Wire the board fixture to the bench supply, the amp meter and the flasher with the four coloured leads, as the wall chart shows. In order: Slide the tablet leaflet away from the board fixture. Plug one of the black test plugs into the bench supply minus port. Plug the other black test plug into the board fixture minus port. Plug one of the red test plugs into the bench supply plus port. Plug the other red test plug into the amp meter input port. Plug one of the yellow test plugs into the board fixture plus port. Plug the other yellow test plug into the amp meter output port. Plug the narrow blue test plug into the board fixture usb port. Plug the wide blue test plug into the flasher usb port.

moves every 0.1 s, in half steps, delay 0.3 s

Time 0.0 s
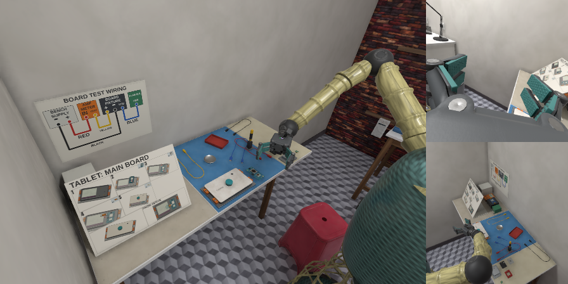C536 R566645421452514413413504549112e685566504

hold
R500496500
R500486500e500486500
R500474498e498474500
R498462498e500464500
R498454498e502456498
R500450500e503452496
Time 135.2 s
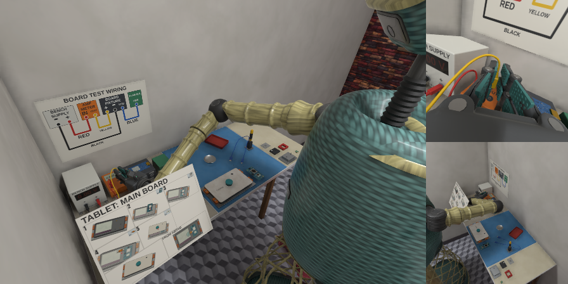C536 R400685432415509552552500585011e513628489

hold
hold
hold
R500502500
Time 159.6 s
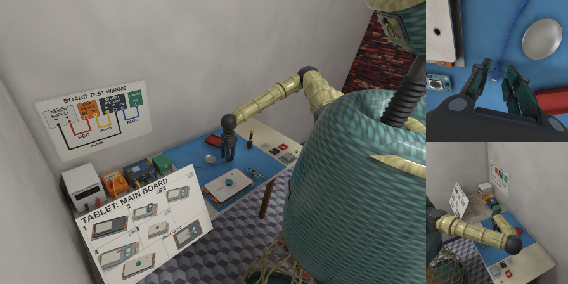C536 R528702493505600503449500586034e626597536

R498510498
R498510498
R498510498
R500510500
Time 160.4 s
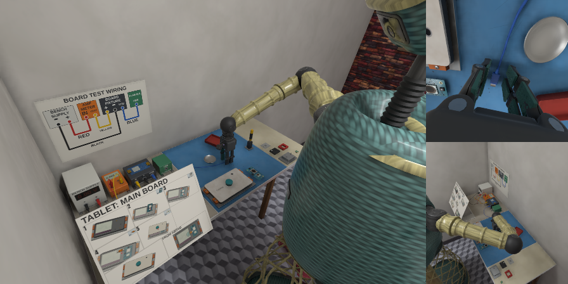C536 R528707493505600503449500586034e624598536

R500510498
R500510500500500500466
R500498498
hold
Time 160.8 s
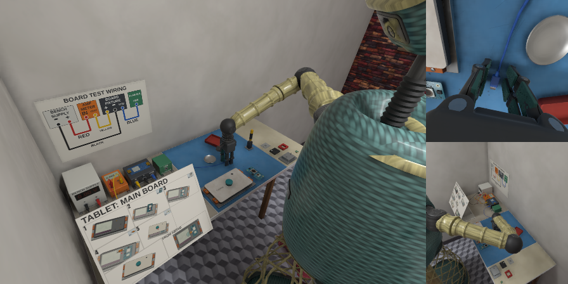C536 R528709493505600503449500586034e623599536

hold
R500500500
hold
hold
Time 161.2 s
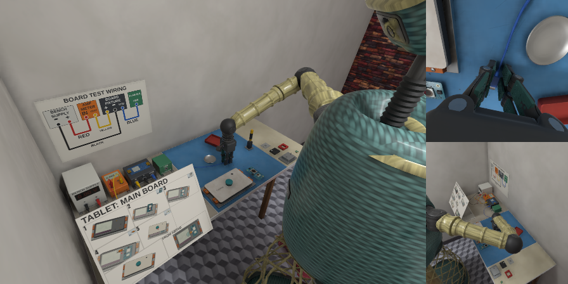C536 R528709493505600503449500586016e624599536

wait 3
R500492498
R498482498
R491468494503494505500
R484460489508488510500
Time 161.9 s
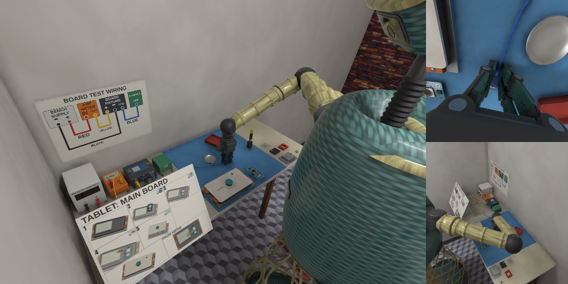C536 R528709493505600503449500586016e623599536

R469454480515478515500
R455452472520468522500
R440454463525458528500
R433458456527452528500
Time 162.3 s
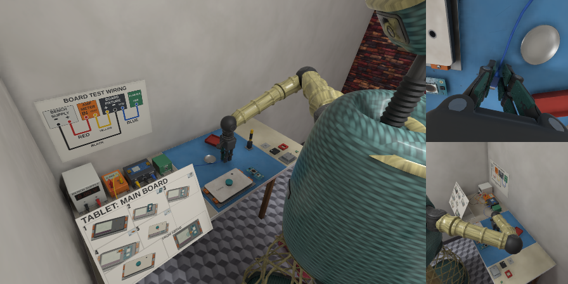C536 R526703492501600506446496584016e625598536

R426464452526446522500
R419468449525442515500
R415474444523440509500
R414484442520440502500e416524499
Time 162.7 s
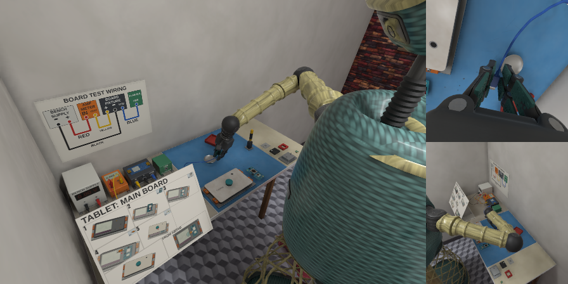C536 R514693484479596520426471561016e620599536

R410494439519438498500e405530493
R412506439519438496500
R416518442516440489500
R419524445512444480500
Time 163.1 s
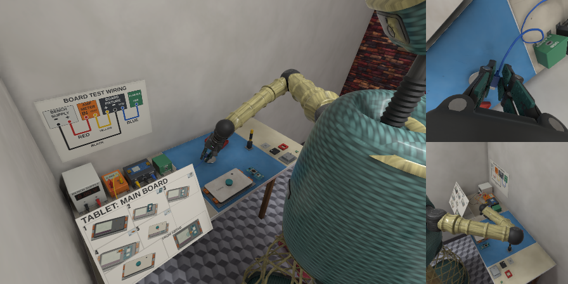C536 R495687472463590523410459517016e603604536

R427530448506448471500e391514474
R434534454499452463500
R442536464496458458500
R448534473496464460500
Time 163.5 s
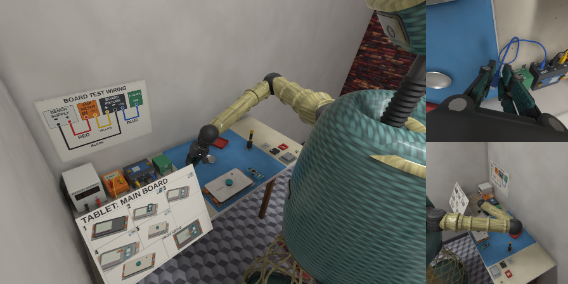C536 R476691460462591516410468470016e579608533

R456528487496474471500
R461522502498482481500
R471514514500490492500
R480510518500498498500e491508494
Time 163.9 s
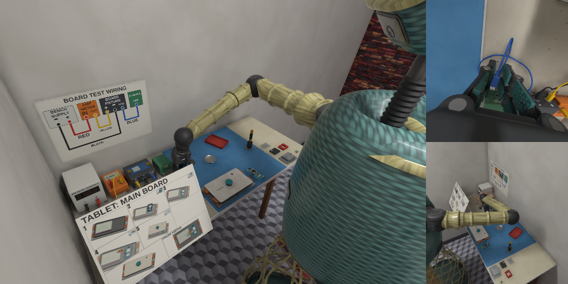C536 R463699452488599506419493442016e556609525

R487504516e498508498
R492500509
hold
R500500500
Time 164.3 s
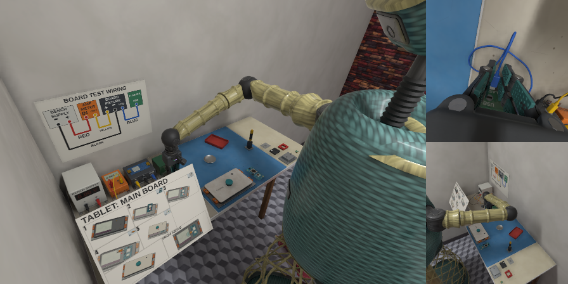C536 R456703454497600504424500435016e549610522

hold
hold
hold
hold
hold
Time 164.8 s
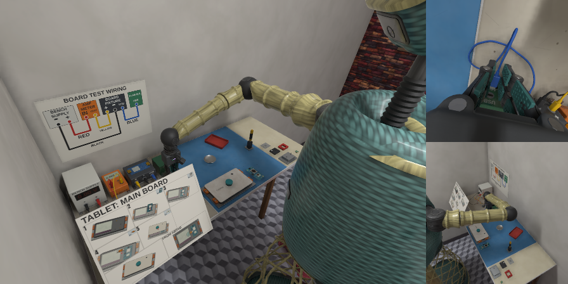C536 R455703455496600504424500435016e549611522

R498498502
R495498505
R493498507
R491498506
R493500507
R493500507
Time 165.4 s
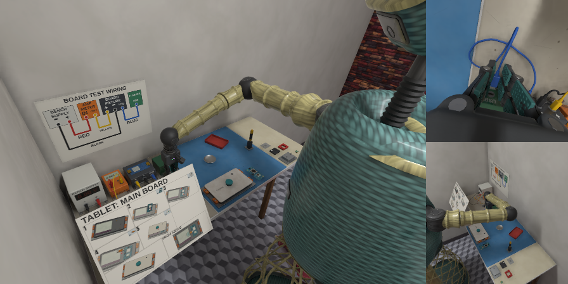C536 R454703456496600504424500435016e549611522

R493498507
R493498507
R494500509
R494500509
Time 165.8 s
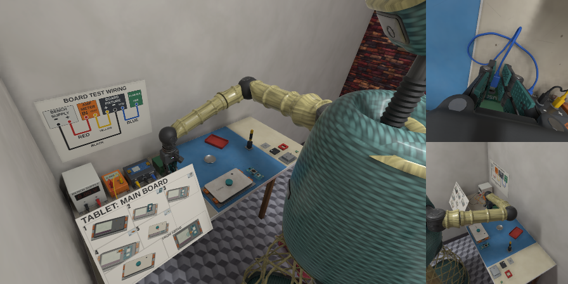C536 R452703458496600504424500435016e549610522

R492500509
R489500512
R489500514
R487500516
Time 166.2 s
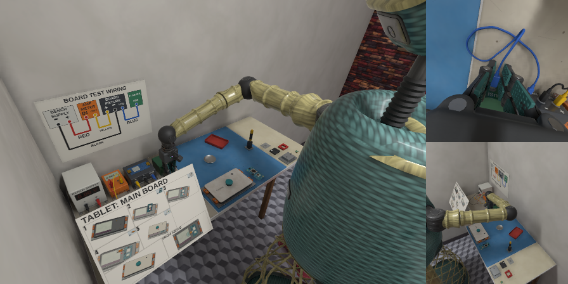C536 R451703459497600503424499435016e548610522

R489500514
hold
hold
R497500504
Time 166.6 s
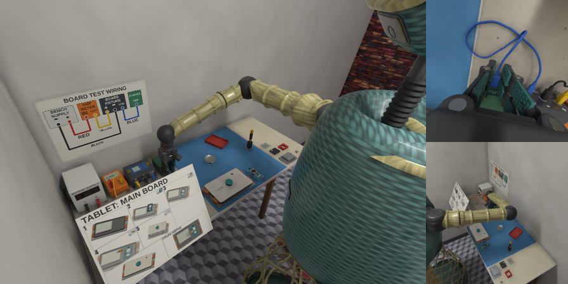C536 R450703460497600503424500435016e548610521

R503500496
R505500497
hold
hold
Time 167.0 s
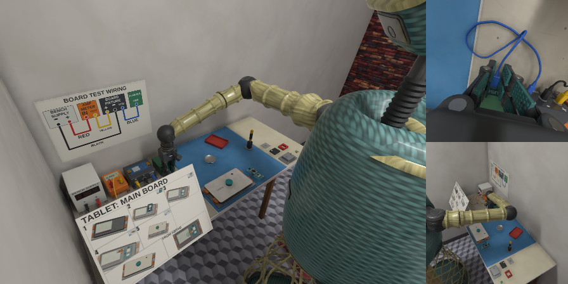C536 R450703460497600503424500436016e548610521

R500498498
R500498498500500500500
hold
hold
R500498498500500500518
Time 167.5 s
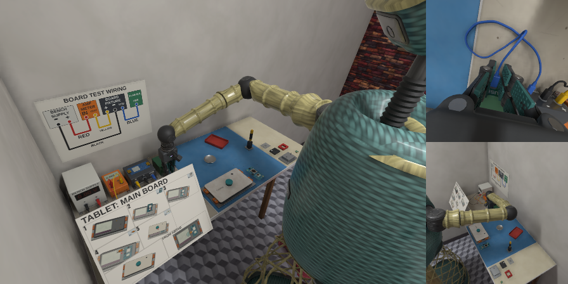C536 R450703460496600504424499435016e548610522

hold
hold
hold
R502498498
R505492497
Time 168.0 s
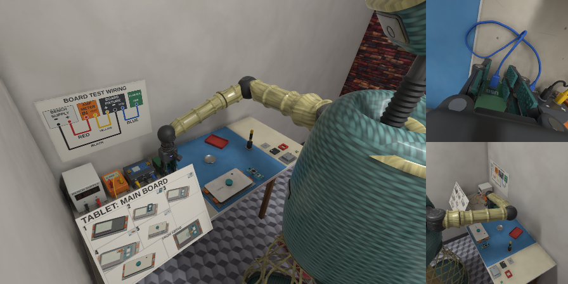C536 R450702460496600504424499435034e548610522

R506480493
R507464487500502502500
R506448479500506508500
R506434469500514518500
R504426460498522528513e531488517
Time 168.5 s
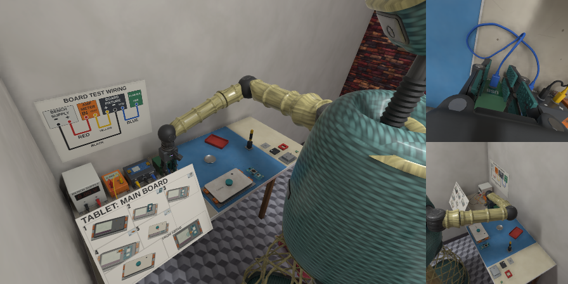C536 R451700459496600504424499435034e549609522

R500424451496530540500
R495426444493536545500
R494424440491538545500
R495424434488540540500e498506500
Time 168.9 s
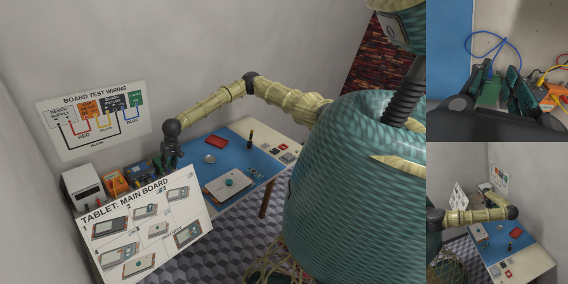C536 R452689454486599504419491442034e553605525

R494424429482542531500e481510492
R494424427473544521500e465506483
R493426423467544512500e455502479
R494430417464544507500e446504473
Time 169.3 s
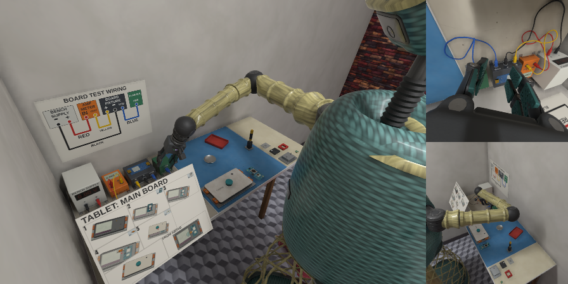C536 R451670440453588508415457470047e556604526

R495434415461546502500e443504470
R495442415458546498500e442508466
R495450422457542489500e446508467
R498460430457536481500e455508470
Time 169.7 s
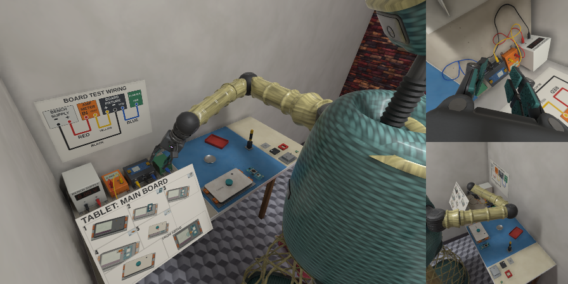C536 R450653423446584505417446511047e546605521

R498468438455530472500e466508477
R499476447452522464500e479516483
R499482455453516460500e486522487
R500484459453514458500e492526490
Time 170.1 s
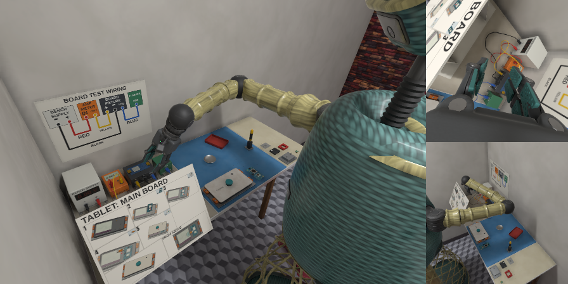C536 R449642406452588494424462553047e534607514

R500486459454512456500e492536488
R500490461456510456500
R499500463463508462500
R500508467471506472500
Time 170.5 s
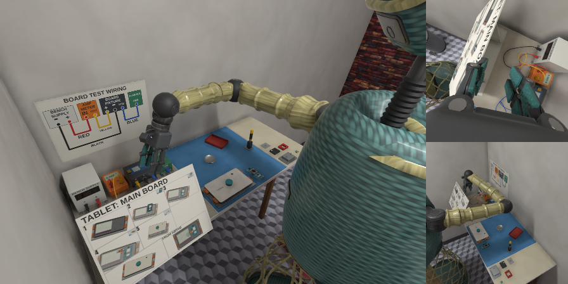C536 R449638395476591467429507570047e530611510

R502514472481504482500
R500516478490502490500
R499514485
R500512492
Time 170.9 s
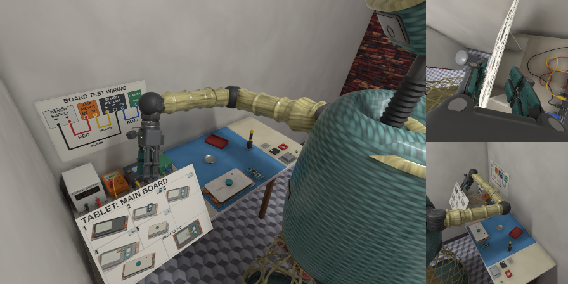C536 R450637387498583444441545567047e528618507

hold
hold
hold
R500500498
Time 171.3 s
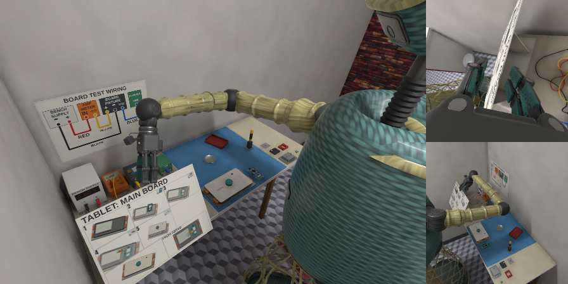C536 R449640384502580440444551566047e527621505

hold
hold
R499506496
R498514491
R497524485e496520491
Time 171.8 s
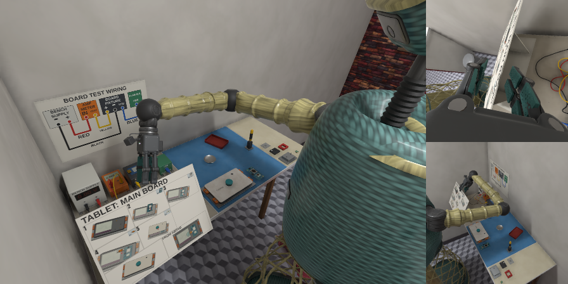C536 R450640384502580440444550566047e527621505

R496532481
R494536478
R494534478
R497528483
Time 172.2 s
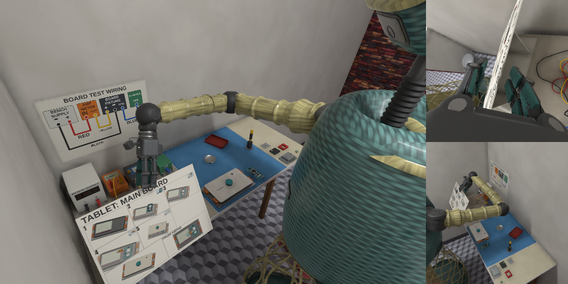C536 R449643382502580440444550566047e526623504

R498518489
R499508496502500502500
hold
hold
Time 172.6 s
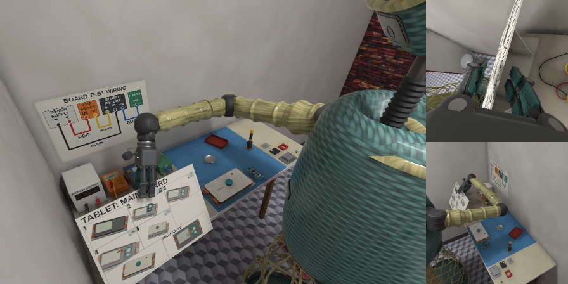C536 R448651378502580440444551566047e524627501

R500500498500500500460
R500500498500500500460
R500500500500500500460
R500500500500500500471
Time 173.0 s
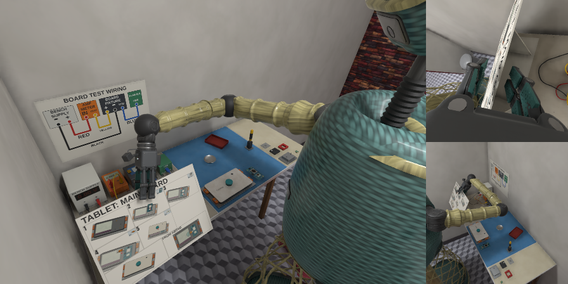C536 R448652377501580441443550566047e524627501

hold
R500498498500500500500
hold
hold
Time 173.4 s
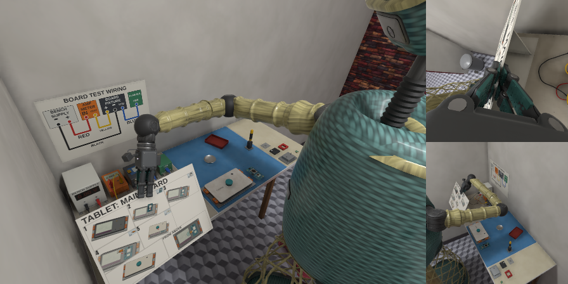C536 R448652377501580440444550566003e524627501

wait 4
R497500504
R492500511
R484498519
R478498526500502500500
R473498531e505502503
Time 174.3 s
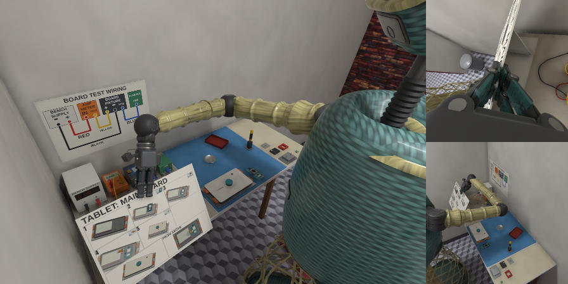C536 R447652378501580440444550566003e524627501

R468498536500502500500
R468498538500502500500
R467498540
R467498540500502500500
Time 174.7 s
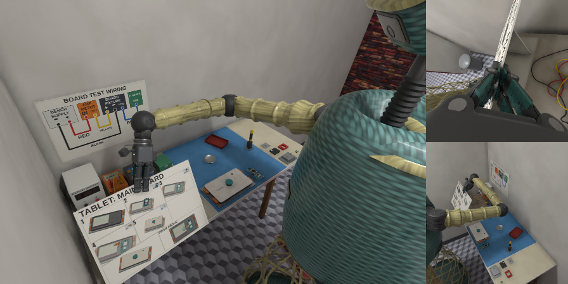C536 R442652384501580440444550566003e525627502

R466498538
R466498538500504500500
R468498536e500500500
R473498533e500502500
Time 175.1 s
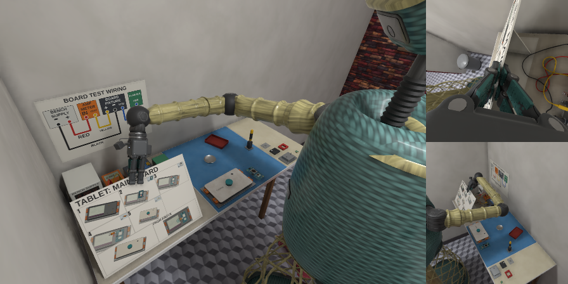C536 R435652393500580440445550567003e526625503

R478498528e498500500
R482498521500502500500
R490498510
R497498504
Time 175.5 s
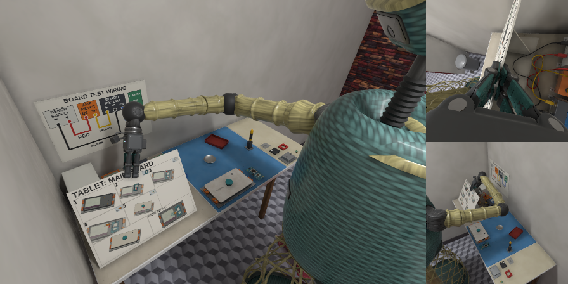C536 R429652400500580440446550567003e526625503

hold
R500498500
hold
hold
hold
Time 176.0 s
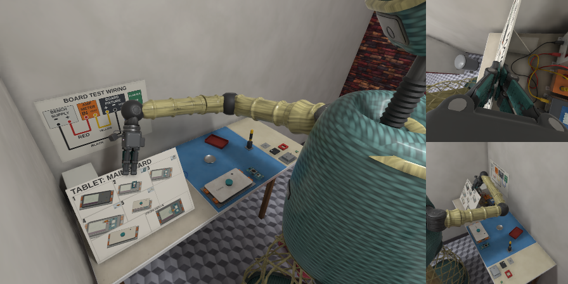C536 R426652403499580440446550568003e526625503

R500498500500500500534
hold
hold
hold
hold
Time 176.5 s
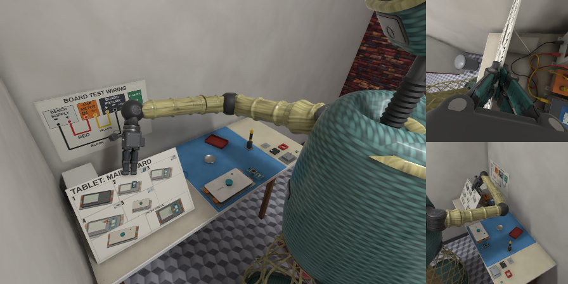C536 R426652403499580440446550568003e526625503

hold
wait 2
R502496500
R502492502
R500482510
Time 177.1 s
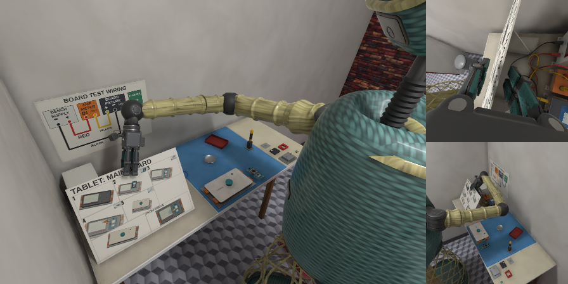C536 R426652404499580440446550568040e526625503

R500470520
R504458529502500502500
R510444533505502505500
R524434531514504511500e521460527
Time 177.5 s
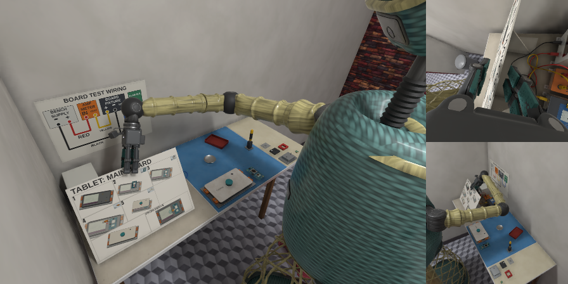C536 R426649405499580440446550568040e526624504

R540428524523506519500e532452535
R556424515531508527540e541442541
R570422506538512534540e541432539
R578424499542512537540e533430529
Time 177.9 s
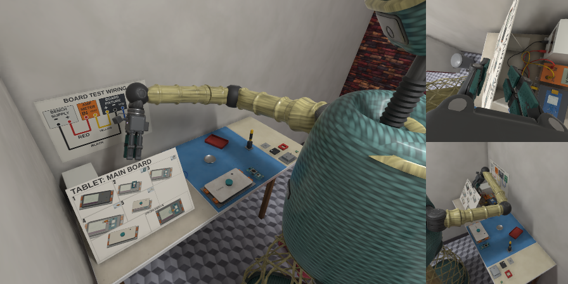C536 R430636412493584446445541572040e529617508

R580424498543512537540e524436521
R574428499542512535532
R566436499536512532500
R549450498530508524500
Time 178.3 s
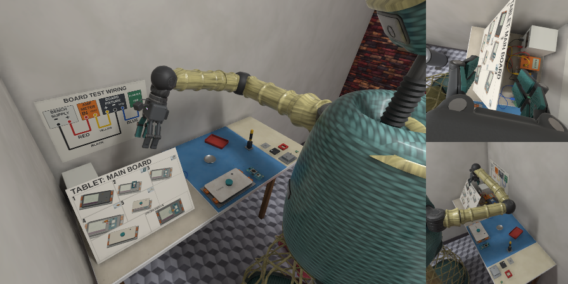C536 R445619414465590474446503584086e538603517

R533468497520506514500
R517482497511504506500
hold
hold
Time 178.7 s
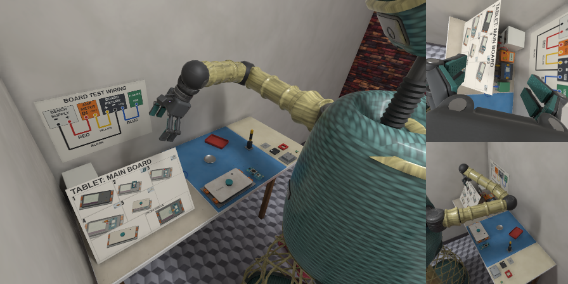C536 R459606414444583500456471585112e541591519

R500500500500500500500
hold
hold
hold
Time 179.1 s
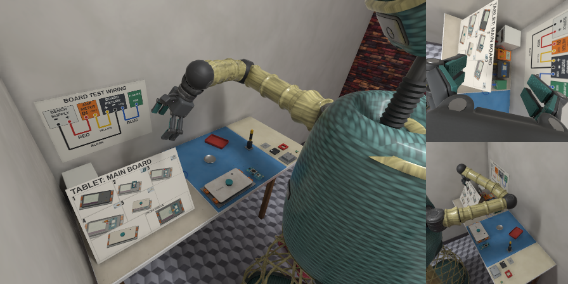C536 R460605414443582503457467584112e540588518

hold
hold
hold
hold
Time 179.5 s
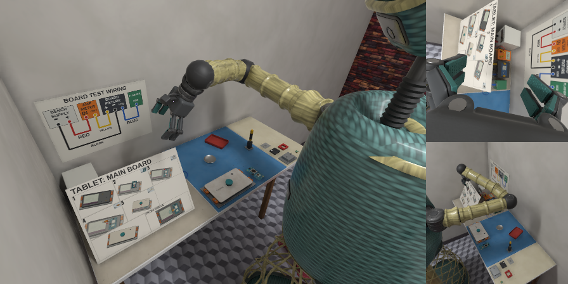C536 R460605414443582503457467584112e540588518

hold
hold
hold
hold
